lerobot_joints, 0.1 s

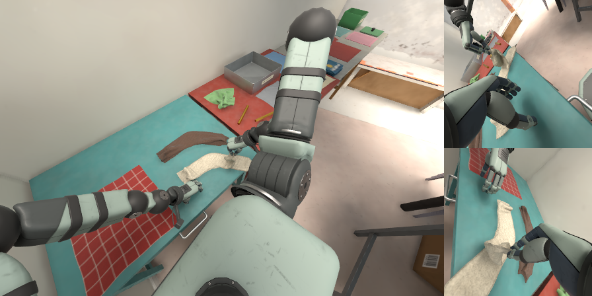R joints 150 48 -62 139 -47 2 -110, 262 -350 906, 5 2 -100, 86 51 5, 0, tips 12 31 106, 14 43 105, 5 38 53, -8 36 47. L joints 108 -9 40 114 0 12 -78, 288 -109 852, 1 1 -100, 10 99 1, 59, tips 13 -4 104, 17 -75 105, 3 -75 105, -10 -75 102. Torso joints 773. Base. Head -52 58. Camera 96 -57 1492, 32 -42 -85, -79 -62 0
{"right_j1.pos": 150.0, "right_j2.pos": 48.0, "right_j3.pos": -61.9, "right_j4.pos": 139.1, "right_j5.pos": -46.9, "right_j6.pos": 1.7, "right_j7.pos": -109.6, "right_grip.pos": 0, "right_thumb_x.pos": 12.0, "right_thumb_y.pos": 31.4, "right_thumb_z.pos": 105.8, "right_index_x.pos": 14.0, "right_index_y.pos": 42.6, "right_index_z.pos": 105.3, "right_middle_x.pos": 5.2, "right_middle_y.pos": 37.6, "right_middle_z.pos": 52.9, "right_ring_x.pos": -8.3, "right_ring_y.pos": 36.2, "right_ring_z.pos": 46.9, "left_j1.pos": 107.5, "left_j2.pos": -8.6, "left_j3.pos": 39.8, "left_j4.pos": 113.6, "left_j5.pos": 0.0, "left_j6.pos": 12.0, "left_j7.pos": -77.5, "left_grip.pos": 73, "left_thumb_x.pos": 12.7, "left_thumb_y.pos": -3.7, "left_thumb_z.pos": 104.3, "left_index_x.pos": 17.4, "left_index_y.pos": -75.0, "left_index_z.pos": 105.3, "left_middle_x.pos": 3.3, "left_middle_y.pos": -75.0, "left_middle_z.pos": 105.0, "left_ring_x.pos": -10.4, "left_ring_y.pos": -74.8, "left_ring_z.pos": 102.5, "t1.pos": 773.5, "forward.pos": 0.0, "left.pos": 0.0, "turn_left.pos": 0.0, "pan.pos": -51.9, "tilt.pos": 58.0}

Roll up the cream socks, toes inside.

{"right_j1.pos": 150.0, "right_j2.pos": 51.9, "right_j3.pos": -66.1, "right_j4.pos": 136.6, "right_j5.pos": -50.3, "right_j6.pos": -1.7, "right_j7.pos": -113.2, "right_grip.pos": 0, "right_thumb_x.pos": 14.0, "right_thumb_y.pos": 48.3, "right_thumb_z.pos": 100.3, "right_index_x.pos": 16.9, "right_index_y.pos": 28.3, "right_index_z.pos": 99.5, "right_middle_x.pos": 5.2, "right_middle_y.pos": 37.6, "right_middle_z.pos": 52.8, "right_ring_x.pos": -8.3, "right_ring_y.pos": 36.2, "right_ring_z.pos": 46.8, "left_j1.pos": 107.5, "left_j2.pos": -8.5, "left_j3.pos": 39.8, "left_j4.pos": 113.6, "left_j5.pos": 0.0, "left_j6.pos": 12.1, "left_j7.pos": -77.5, "left_grip.pos": 73, "left_thumb_x.pos": 12.7, "left_thumb_y.pos": -3.6, "left_thumb_z.pos": 104.3, "left_index_x.pos": 17.3, "left_index_y.pos": -75.0, "left_index_z.pos": 105.3, "left_middle_x.pos": 3.2, "left_middle_y.pos": -75.0, "left_middle_z.pos": 105.0, "left_ring_x.pos": -10.4, "left_ring_y.pos": -75.0, "left_ring_z.pos": 102.5, "t1.pos": 773.1, "forward.pos": 0.2, "left.pos": -0.2, "turn_left.pos": 0.0, "pan.pos": -51.9, "tilt.pos": 58.0}
